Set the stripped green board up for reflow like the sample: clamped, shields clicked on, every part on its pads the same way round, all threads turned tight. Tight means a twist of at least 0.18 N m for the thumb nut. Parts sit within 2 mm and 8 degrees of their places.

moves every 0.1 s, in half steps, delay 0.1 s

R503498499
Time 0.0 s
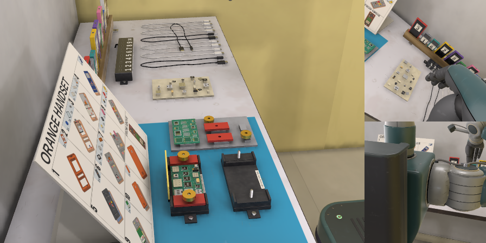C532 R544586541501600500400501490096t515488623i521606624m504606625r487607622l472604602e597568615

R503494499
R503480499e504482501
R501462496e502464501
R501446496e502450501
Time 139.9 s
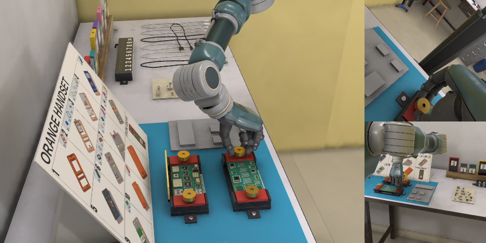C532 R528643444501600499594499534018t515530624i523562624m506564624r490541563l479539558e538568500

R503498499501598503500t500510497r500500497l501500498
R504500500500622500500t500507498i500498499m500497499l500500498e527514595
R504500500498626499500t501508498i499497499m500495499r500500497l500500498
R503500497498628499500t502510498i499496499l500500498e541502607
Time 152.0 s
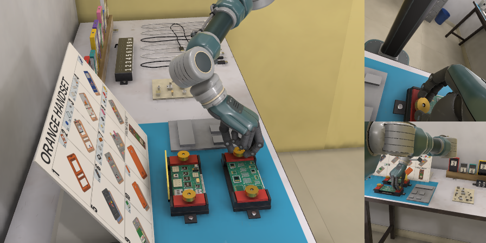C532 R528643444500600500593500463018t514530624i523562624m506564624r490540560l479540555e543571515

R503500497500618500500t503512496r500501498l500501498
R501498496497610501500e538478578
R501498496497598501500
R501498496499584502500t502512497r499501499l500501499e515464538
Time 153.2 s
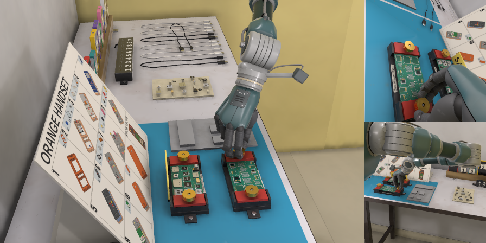C532 R529643443501600500440500420018t515530624i523562624m506564624r490543556l478542551e558573541

R499500497500622500500
R497500497500626500500e488578411
R499500497502628501500
R498498499502622501500
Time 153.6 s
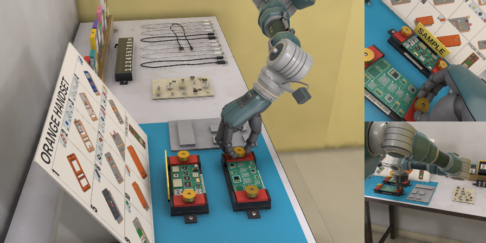C532 R529643443501600499401501486018t515530624i523562624m506564624r490543556l478542551e558589530

R500498500502584501500e497546421
R502498501503538499500t503514496i500497500
hold
hold
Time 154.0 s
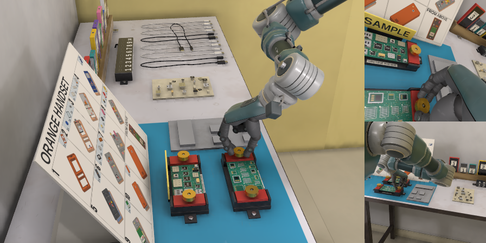C532 R528643443500600499410500544018t514530624i523562625m506564624r490543556l478542551e557599515

R501500498
Rt501507498i499498499m500497499
R501500498502498501500t500501500i499500500m500499500
R501500498502496501500t500499500i500501500m500501500
Rt500499500i500502500m500502500
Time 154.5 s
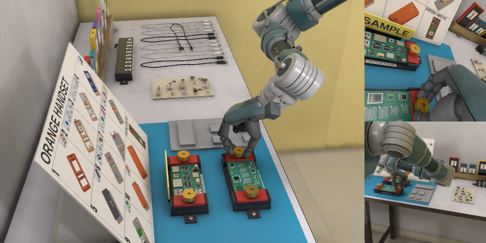C532 R528643443500600499410500544019t515529624i524562625m506564624r490543556l478542551e557599515

R501500498501476498500t500499500i501503500m500503500
R501500498501430498500t500498500i500503500m500503500
R503500499500392500500t500495499i500506500m500504500r500499502l500499501e503434600
R504498500501376503500r500498506l501498505
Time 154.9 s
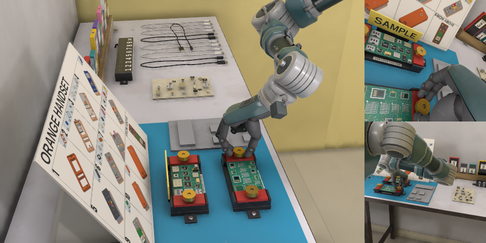C532 R528643442500600500403500525025t515527625i524565625m506567624r490543556l478542551e557596520

R506498500500374500500t500497500m500502501r500499505l501498504
R505498498500374500500t500499501r500499503l501498504e508414578
R504498500500384500500t500501501r500500502l500499504
R503496499497402501500r500500502
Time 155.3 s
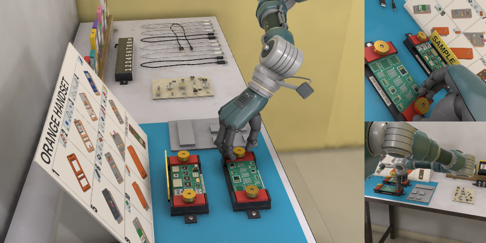C532 R529644443501600501418501443033t515522624i524570625m506570625r490541561l478540555e559580538

R503498499498418499500r500500502e478428506
R503498499498426499500r500500502l501500502e464414488
R501498498500432500500r500500502
R498496499500438500500r500500502
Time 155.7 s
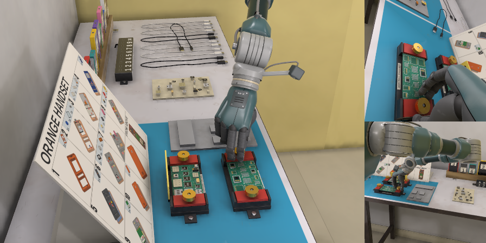C532 R529643443500600501466501406032t515524625i524570625m506570625r490541563l478539559e554565540

R500498500500440500500e489498485
R503498499500440500500r500499501e503540493
R504500500500428500500e506568485
R502500501500408500500
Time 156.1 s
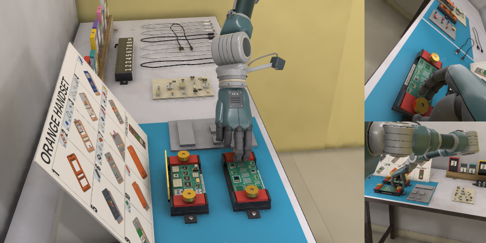C532 R529643443500600501508501400032t515524625i524570625m506570625r490541565l479539560e551562537

R502500501500392500500
R501498498500382500500
R503500499502376501500
R501500498502372501500e456496390
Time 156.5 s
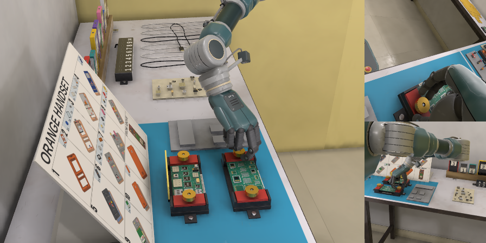C532 R529643444500600500570500428032t515524625i524570625m506570625r490540566l479539560e547570526

R501500498502372501500t500506500i500497501m500495500
R500498500501372503500t500511500i500491501m500490500e467480394
R500498500503390503500t500506500i500489500m500489500
R500498500504436501500t500500499i500493500m500495500
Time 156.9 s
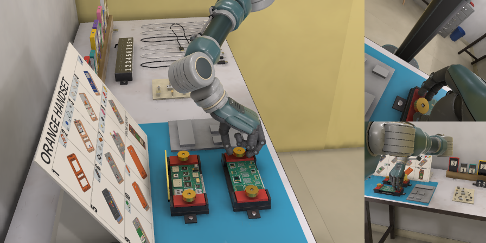C532 R528643443501600499600500508024t515527625i524567626m506566625r490540566l479539560e539569505

Rt500506498i499497499m500498499
R497500501501500503500t501518495i498494498m500495497r500500498l500501498
R497500501501522503500t502528491i498489496m500490495r500500497l501500497
R502500501500566500500t503530489i498487495m499488494l501500497
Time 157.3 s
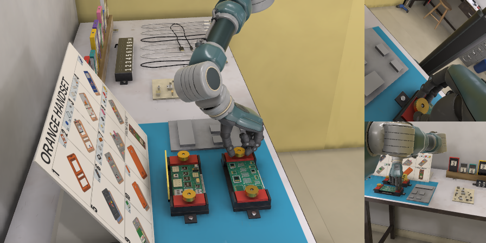C532 R528643443500600500594500535018t515529625i524562626m506562626r490540565l479539559e538568499

R504500501500606500500t504528489m499487493r500500497l501500497e519514576
R504500501500624500500r500500497
R504498500500628500500m500487494l500500498e534506604
R505498498500628500500i498487495r500500497l500500498
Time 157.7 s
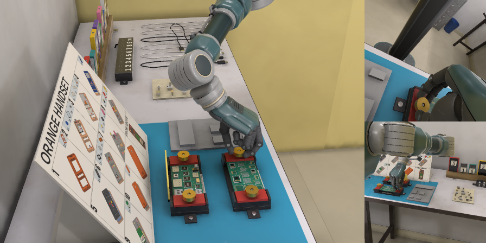C532 R528643444500600500597500476016t514531624i524562625m505563625r490540561l479539555e541570512

R503498497500624500500
R503498497497616501500r500501497l500501498e543490586
R503498497497606501500e533468569
R503498497497592501500
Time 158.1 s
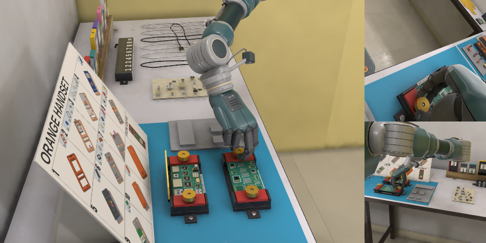C532 R528643444500600501547501411016t514532624i525562625m506563625r490540559l479540553e550570531

R502498494498576499500t505526490r499501499l500501499
R502498494498566499500t505524491e506476517
R504498495500564500500t504519494i497490497m500490496r500501499l500501499
R504498495500566500500r500501499l500501499
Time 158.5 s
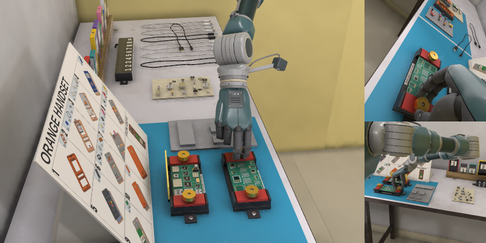C532 R529643443500600501492501400016t515531624i525562625m506562625r490541557l478541552e553564539

R504498495500570500500t504522492i497489496m500489495
R502498494497572501500t504525491i498488496m500488495r500501499
R501498496499580502500t505528489i497487495m500487494
R501498496500596500500t506528489
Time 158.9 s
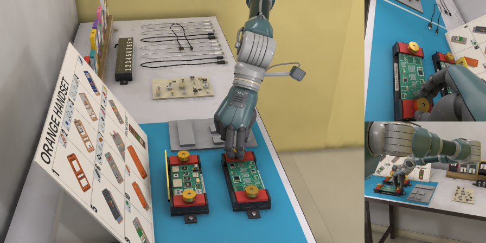C532 R529643443501600500448501415016t514531624i524562625m506562625r490542556l478542551e557570541

R500500496500614500500e502580451
R500498496499624502500
R499498497499628502500t510528490e486578404
R499498497500630500500t513528489m498486494
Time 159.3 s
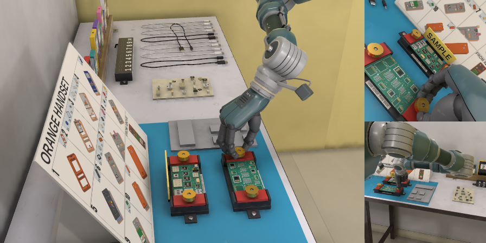C532 R529643443500600500404500471016t509531624i523561625m507563625r490543556l478542551e558586533

R501498498503614499500
R501498498503570499500t518529489i499490496
R503498499502528501500t521528489
hold
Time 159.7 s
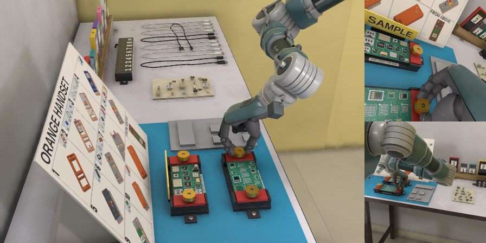C532 R528643443500600499409500541014t504532623i524560625m506561625r490543556l478542551e557598515

Rt522528489i497488496
R499498497t514526490i497489496m500489494
Rt502513497i498495499m500494498
R499498497501500498500t493501499i500501500m500499500
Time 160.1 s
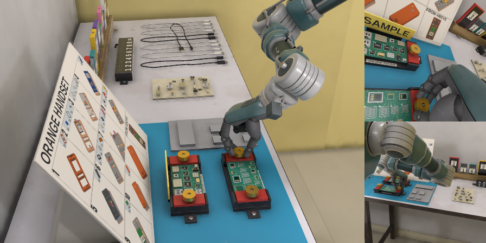C532 R528643443499600499410500543016t516531625i525560625m505562625r490543556l478542551e557599515

R498498499501498498500t494500499m500501500
R500500500503496499500t496500499i501502500
R503500499502466501500t498500499i500503500m500502499e494476532
R505500498502422501500t505503500i499500501m501499500r500498505l501498504
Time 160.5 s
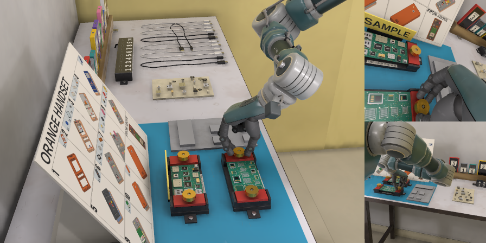C532 R528643443500600500409500542020t510527624i525561625m505563625r490543556l478542551e557598515

R504500500500392500500t506504500i498500500m501499500r500498510l501497509e504432598
R504500500500384500500t505516496i498494498m500494498r500498508l501498507
R504498500500414500500t503526491i498489496m500489495r500500501l500500501
Rt502531488i498487496m499487494l501500497
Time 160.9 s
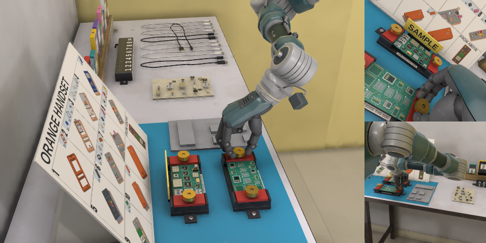C532 R528643442500600500402500481019t516528625i523561625m506563625r490540564l479539558e557587530

Rt498529488i498487495r500500497l501500497
R499498497500502500500t497527489r500500497l501501498
R498498499500534500500t496527489m501487494l500500498
R497498501500578500500i498489496r500500497l500500498e489544442
